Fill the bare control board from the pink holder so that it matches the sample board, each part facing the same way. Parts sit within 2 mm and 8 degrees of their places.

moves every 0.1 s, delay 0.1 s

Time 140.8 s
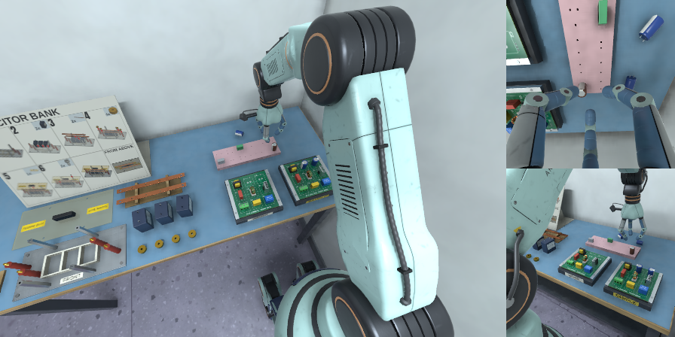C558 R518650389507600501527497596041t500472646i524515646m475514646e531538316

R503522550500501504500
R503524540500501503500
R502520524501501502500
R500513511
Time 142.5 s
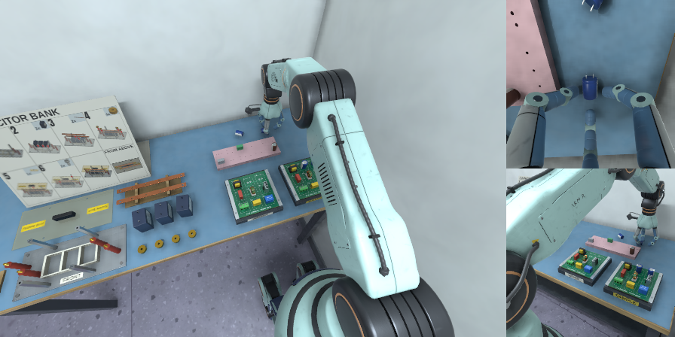C558 R519668411501600500529500596041t500472646i524515646m475514646e533568334

R500502500
hold
hold
hold
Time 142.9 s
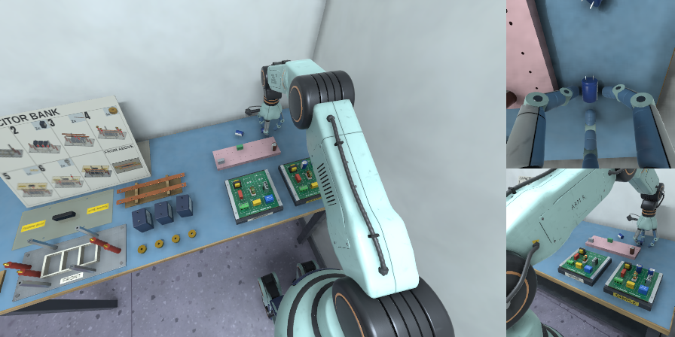C558 R519669411501600500529500596041t500472646i524515646m475514646e533569334

Rt500511500i491494500m510495500
Rt500503499i497498499m504498499
Rt500504499i495497498m505497498
Rt500503499i495497498m505497498
hold
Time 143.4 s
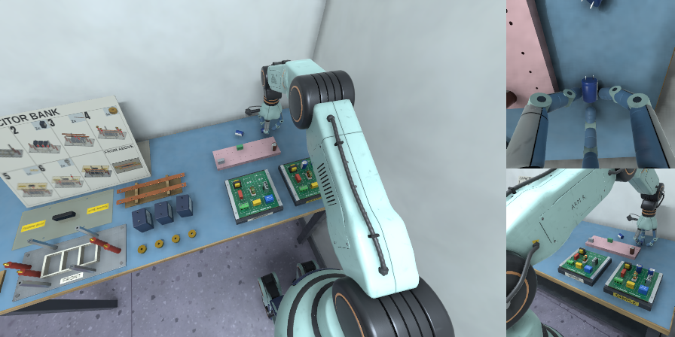C558 R519669411501600500529500596029t500477646i519511645m481511645e533569334

Rt500503501i499499502m501499502
Rt500497501i504502502m501500502
Rt500499500i501500500m499501501
Rt500502499i497498499m502499499
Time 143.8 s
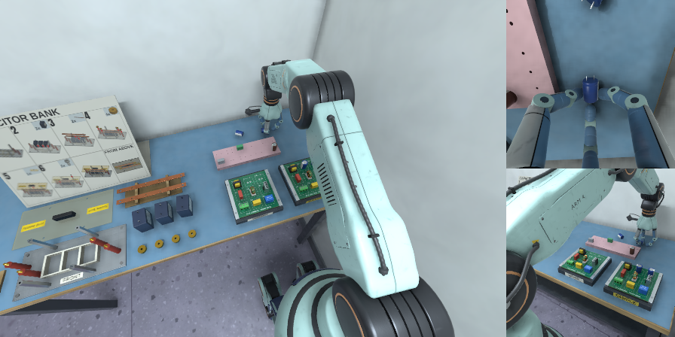C558 R519669411501600500529500596026t500478647i519511647m483510647e533569334

Rt500505499i495497498m503498498
hold
hold
hold
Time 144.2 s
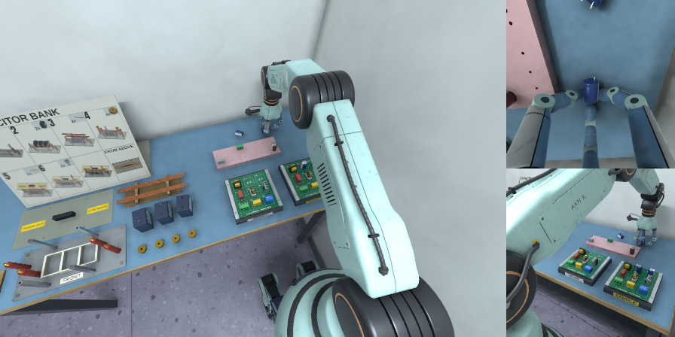C558 R519669411501600500529500596021t500480646i517511646m486508645e533569334

Ri497497499
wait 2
R499495497499503500500
R497488492497507499500
R493480483492515496500
